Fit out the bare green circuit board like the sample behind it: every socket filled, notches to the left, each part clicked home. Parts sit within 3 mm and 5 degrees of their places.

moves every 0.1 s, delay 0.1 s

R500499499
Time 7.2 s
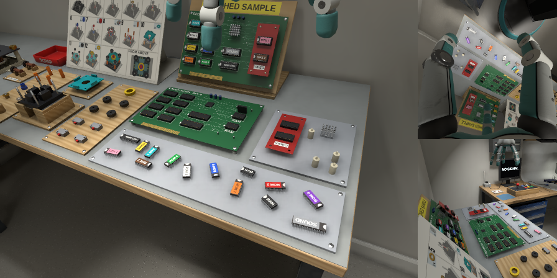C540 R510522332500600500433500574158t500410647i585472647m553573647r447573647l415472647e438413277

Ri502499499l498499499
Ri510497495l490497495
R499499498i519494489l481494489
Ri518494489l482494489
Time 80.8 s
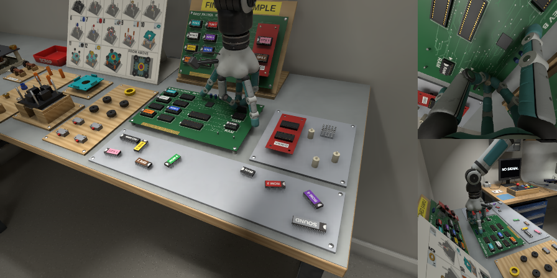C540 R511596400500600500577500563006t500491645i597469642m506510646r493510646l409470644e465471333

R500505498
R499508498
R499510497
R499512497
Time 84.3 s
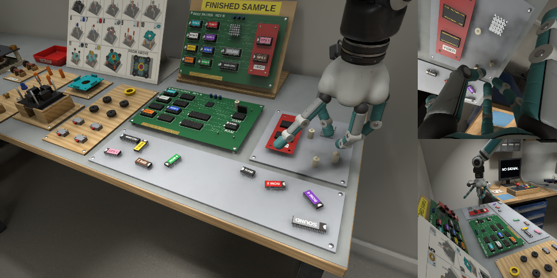C540 R553584347500600500554500416019t500482647i613463629m510514646r490514646l387464630e485458305

hold
R502507501
R505515503
R506524504
R506528503
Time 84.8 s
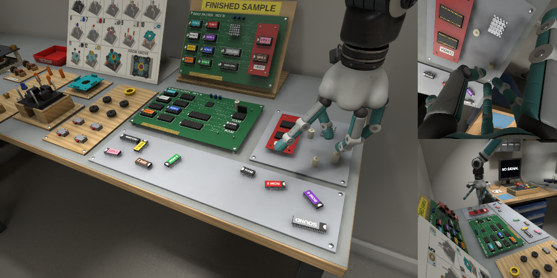C540 R555588348500600500555500416019t500482647i613463629m510514646r490514646l387464630e487464306

R503524501
R501515500
R499506499
R499501499
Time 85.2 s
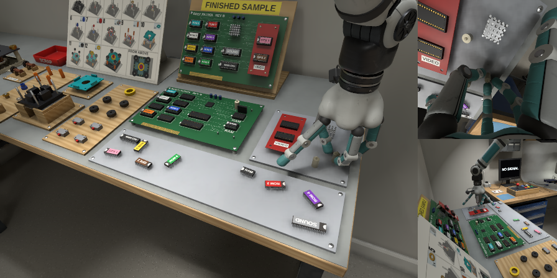C540 R556598349500600500555500416019t500482647i613463629m510514646r490514646l387464630e489470307

hold
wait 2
Rt500504500m498498500r501498501
Rt500505500m497496500r502497501
Rt500505500r503496500
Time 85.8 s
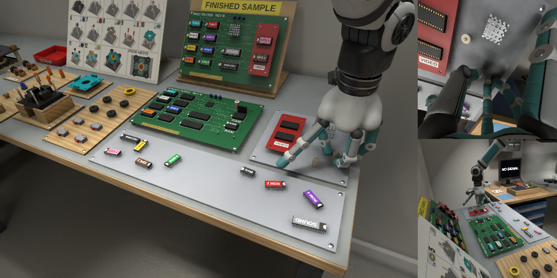C540 R556598349500600500555500416017t500484647i613463629m510513647r490514647l387464630e489470307

Rt500505500m497496500r503495500
Rt500505500m497496500r503495500
Rt500502499m499498499r501498499
Rt500506496i498501502m497496497r504496496l501500501
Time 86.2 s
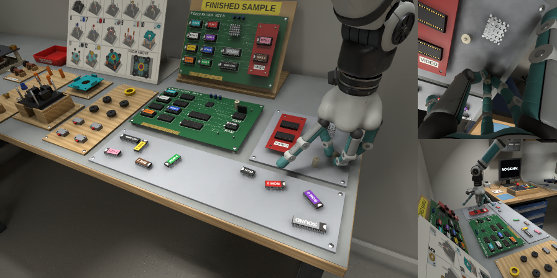C540 R556598349500600500555500416009t500488648i613463629m508511648r492510648l387464630e489470307

Rt500510493i495502505m495493494r506493494l505501504
R500494499t500512493i493502506m494492494r506492494l508502506
R500484499t500511493i493502506l506502505
R492476502500502500500t500510494i494502505l506502505
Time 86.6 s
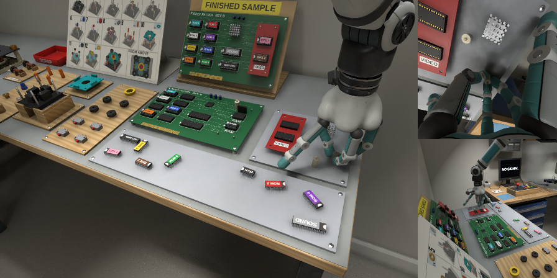C540 R556596349500600500555500416008t500489646i608465634m507510646r493510647l394465635e489468307

R478472507500505500500i494502505l506502504
R464477513500509500500l506502504
R452488518500511500500i496501503l506502504
R446496519500512500500l507502504
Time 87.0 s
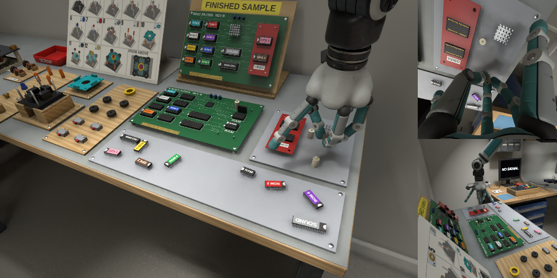C540 R545586354500600500546500411008t500489646i601467639m507510646r493510647l400467639e481456309

R445499520500513500500
R446499519500513500500l505502503
R447500518500513501500l505502503
R452503516500512501500
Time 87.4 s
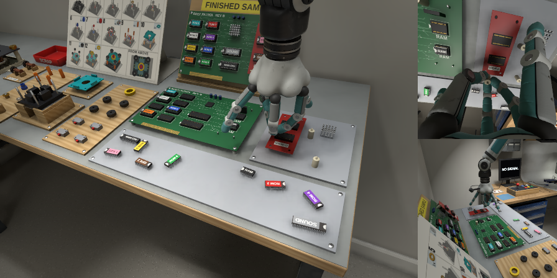C540 R521586363501600500528499404008t500489646i600467640m507510646r493510647l407470643e470449315

R461507514500509500500
R474512509501506500500
R488515503501503501500
R497512499
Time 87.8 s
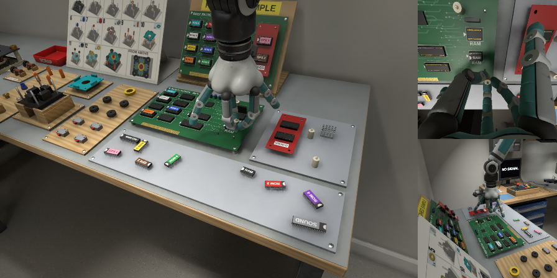C540 R507590370501600500516500401008t500489646i600467640m507510646r493510647l410471645e466449320

hold
R500500498500500500500
hold
hold
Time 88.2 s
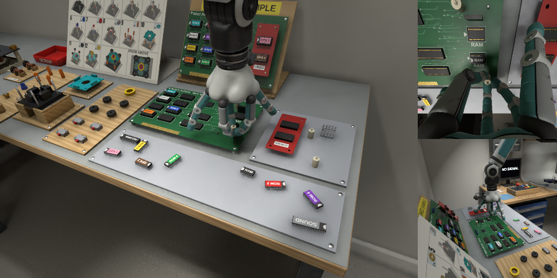C540 R506593369500600500516500401008t500489646i600467640m507510646r493510647l410471645e466450320

hold
R500501499
R500503499
R500504498
R500504498
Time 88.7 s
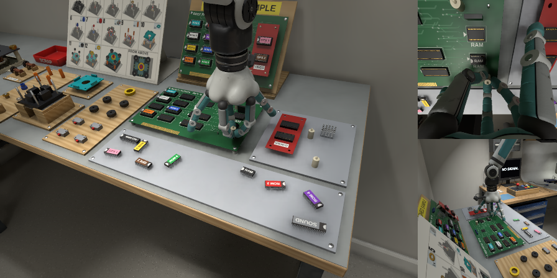C540 R506594369500600500516500401008t500489646i600467640m507510646r493510647l410471645e466451321

R500504499
R500503499
hold
hold
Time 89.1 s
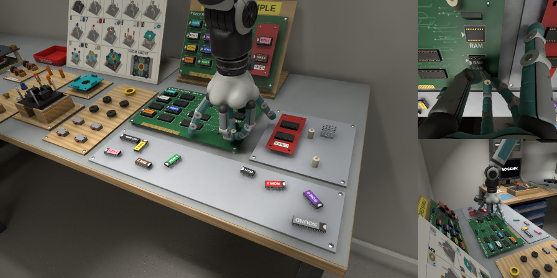C540 R507596369500600500516500401008t500489646i600467640m507510646r493510647l410471645e467452321

hold
hold
hold
R500500499t500519487i502500499m489486488r512486488l497499498
Rt500530476m483477479r518477478
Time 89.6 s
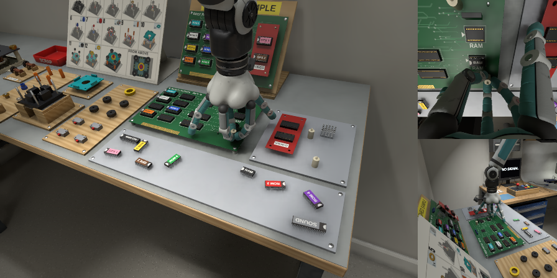C540 R507596369500600500516500401007t500489646i600467640m507510646r493510646l410471645e467452321

R500500499t500535469m480473473r520473472l498499499
R500500499t500534469i500500499m480473473l501500500
R500501499l502501501
R500502499l503501501
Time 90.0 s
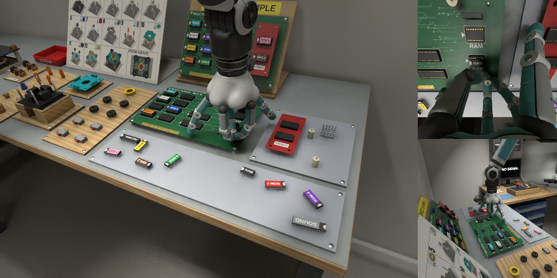C540 R507596370500600500516500401006t500491645i598468641m507510646r494510646l409470644e467453321

R499505498t500533470i502499499
R499508498
R499511498
R499513498
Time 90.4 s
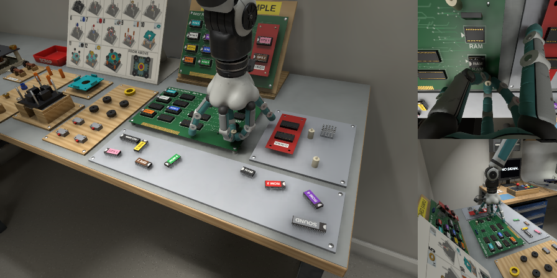C540 R507597370500600500516500401005t500491645i599468641m507510645r494510645l411471645e467453322

hold
hold
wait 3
R499507498t500519487m489485489r511485489
R499503498t500501500m500499500r500499500
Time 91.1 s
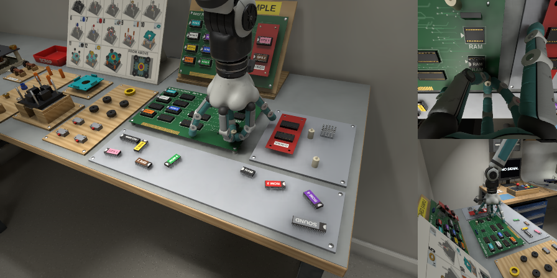C540 R507597370500600500516500401006t500491645i600468640m507510645r494510645l411471645e467453322

R499501499t500499500m500501500r500501500
R499500499
Rt500500499m500500499r500500499
R500498498t500499499m500500499r500500499
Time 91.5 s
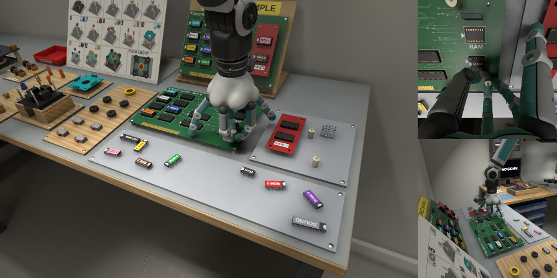C540 R507597370500600500516500401010t500489645i600468640m508512646r492512646l411471645e467453322

R500491498t500495499i501500499m502503499r497503499l498500499
R500482497t500491500i507498495m504505500r495505500l489496494
R503471492500502500500t500492502i508497494l484495491
R507466483500504500500t500495502i508497493m503503501r498503501l487496492
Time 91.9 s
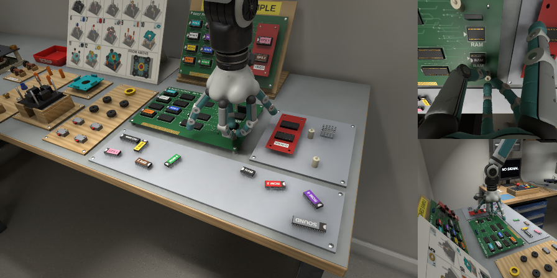C540 R507591369500600500516500401020t500482645i603467638m510515645r489515645l405469642e466450320

R514475467500507500500i506498495r499501501l488496491
R519489454500511500500l491497492
R521497450500512500500
R520499452500511500500i504499496l496499497
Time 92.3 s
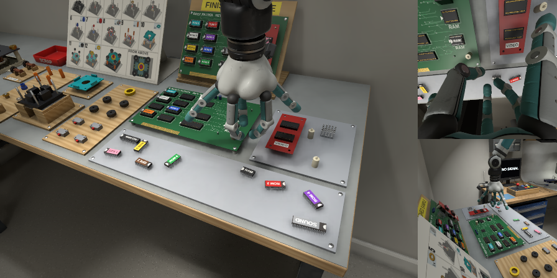C540 R514583351500600500500500400026t500479647i610464632m512517646r488517646l390464631e468440308

R517500459500509500500l498499498
R514502466500506500500i503499497
R510503475i503499498
R506503483l497499497
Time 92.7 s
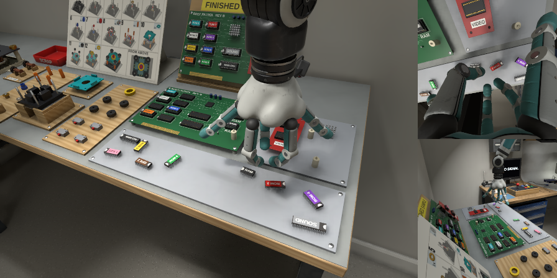C540 R520584336500600501491501400026t500479647i611464631m512517646r488517646l391464632e472438301

R503501492l496499496
hold
Rl496499496
R499500499
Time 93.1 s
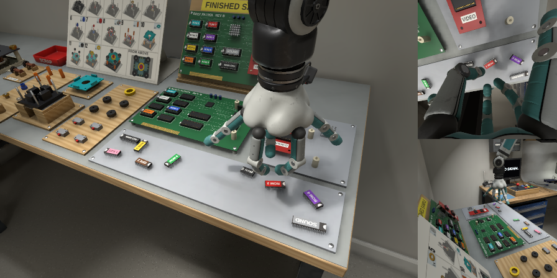C540 R521584334500600500491500400026t500479647i612464629m512517646r488517646l390464632e472438300

hold
hold
hold
R502506499
R505515499
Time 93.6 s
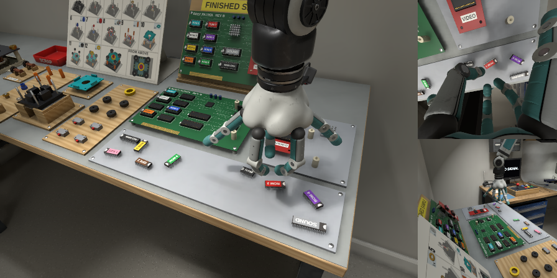C540 R521585334500600500491500400026t500479647i612464629m512517646r488517646l389464631e473439300

R506525498
R506530498
R503525498
R501516499
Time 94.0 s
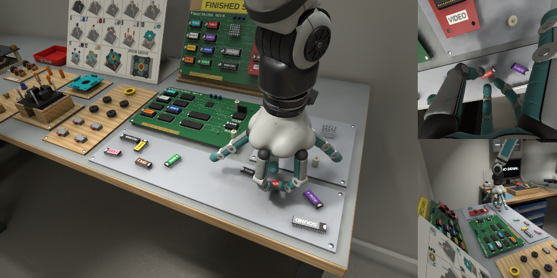C540 R523597334500600500491500400026t500479647i612464629m512517646r488517646l389464631e479448303

R499507499
hold
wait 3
Rt500503500m499498500r501498500l498499498
Rt500504500m498497500r502497500
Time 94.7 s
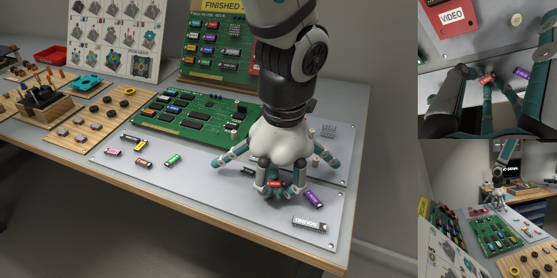C540 R523599334500600500491500400025t500479646i612464629m512517646r488517646l389464631e479449304

Rt500504500r502497500
Rt500504500m498497500r502497500
Rt500504500m498497500r502497500
Rt500499500m497497500r503497500
Rt500502499m499499499r501499499l499500499
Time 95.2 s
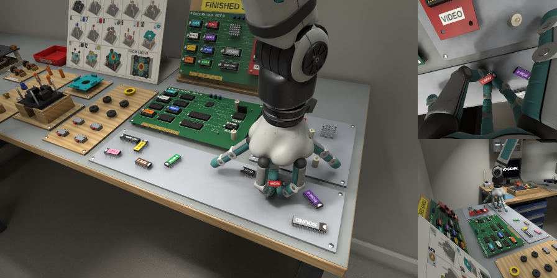C540 R523599334500600500491500400016t500484647i612464629m510513647r491513647l388464630e479449304

Rt500505497i497501503m498497498r502497498l501500501
Rt500509495i494502505m497496496r503495496l504502504
Ri494502505m497495497l507502506
R500494499t500508496i494502505m497495497l508503506
R500483499i494502505l507502505
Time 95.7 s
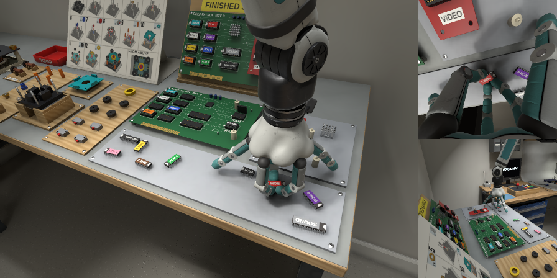C540 R523599334500600500491500400014t500485646i607465634m509513645r491513645l393465635e479448304

R497473504500495500500i494502504l505502503
R491468513500486500500i494502504r503494497l506502504
R484474526500474500500i494502504m498494497l507502504
R476488539500462500500i493502504l507502504
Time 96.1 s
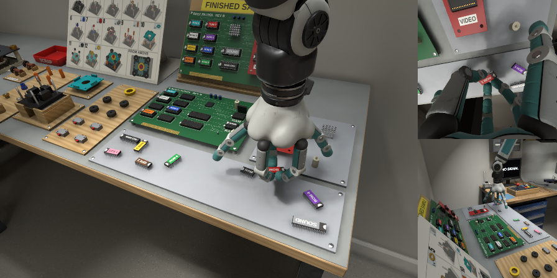C540 R521588338500600500506500400014t500486646i600468639m509513645r491513646l401468640e472441304

R472497546500455500500i493502504r502494497l505502503
R472499547500454500500i494502504l505502502
R472499547500454500500i494502503l504501502
R471499547500453501500
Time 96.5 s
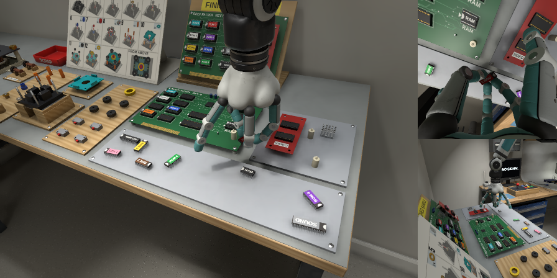C540 R510586359501600500566499425014t500486646i593470644m509513645r491512646l409471644e465443314

R471499547500453501500i499501500l502500501
R472500546501453500500i499500500
R472499546501453500500
R472499546500453501500
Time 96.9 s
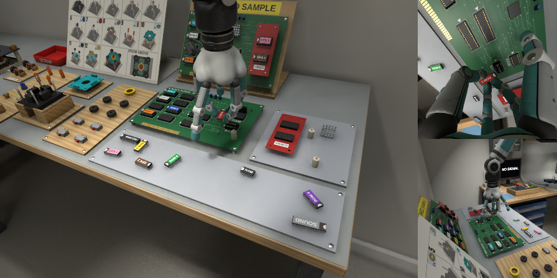C540 R498586380500600499599499487014t500486646i589471645m509513645r491512646l411471645e458449324

R472499547500454501500
R472499547501454500500
R473499544501456500500
R476499539501459501500
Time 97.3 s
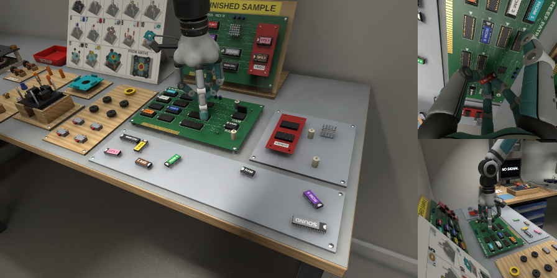C540 R486586401501600499584500554014t500486646i588471645m509513645r491512646l411471645e452457334

R480502533501465501500
R484507527501473500500
R489512518500482500500
R495516507500491500500
